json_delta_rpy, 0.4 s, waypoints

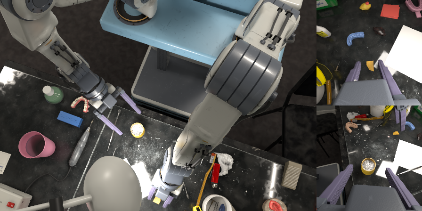R 591 -102 81, 24 65 -72, 94 -35 0, 80. L 786 73 50, 49 -5 -87, -10 -99 0, 41. Camera 713 50 877, -25 -9 -96, -34 94 0

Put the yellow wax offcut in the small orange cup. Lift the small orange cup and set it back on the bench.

{"right": {"position": {"x": 3.7, "y": 13.8, "z": -23.6}, "rotation": {"roll": 0.2, "pitch": 0.0, "yaw": 0.1}}, "left": {"position": {"x": 6.1, "y": -1.4, "z": -21.4}, "rotation": {"roll": 0.1, "pitch": -0.4, "yaw": -1.8}}}
